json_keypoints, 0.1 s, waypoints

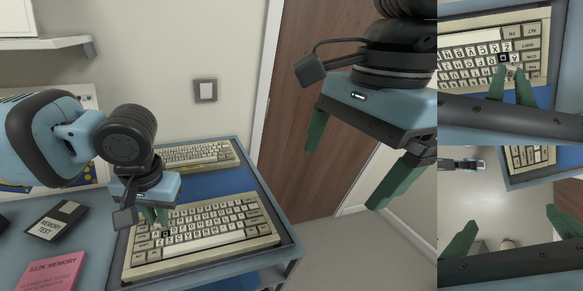R 389 -175 232, 0 0 -100, 97 22 0, 110. L 411 128 66, 0 0 -100, 13 99 0, 17. Camera 199 0 402, 82 0 -57, 0 -100 0
{"right": {"points": [389.1, -174.9, 352.1, 325.4, -189.3, 232.4, 451.8, -160.3, 231.9]}, "left": {"points": [410.9, 127.2, 186.4, 413.4, 145.9, 66.5, 408.7, 109.5, 66.3]}}

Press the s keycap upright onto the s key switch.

{"right": {"points": [389.0, -173.7, 351.0, 325.0, -189.2, 231.6, 451.1, -159.0, 230.5]}, "left": {"points": [400.0, 117.2, 181.4, 397.7, 132.5, 61.5, 402.4, 102.9, 61.3]}}
